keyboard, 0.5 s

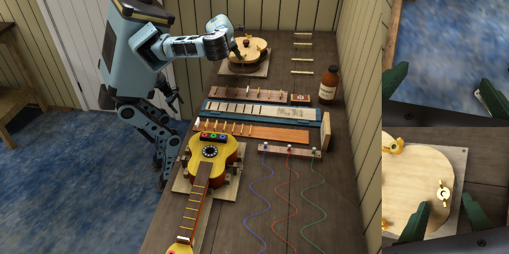R 164 822 1449, 47 88 6, 10 1 -100, 51. L -238 1464 1880, 49 85 -19, -38 1 -93, 110. Base. Camera 1825, -7 66 74, 99 10 0

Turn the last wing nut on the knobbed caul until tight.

R> d20 f5 s1 k2 j17
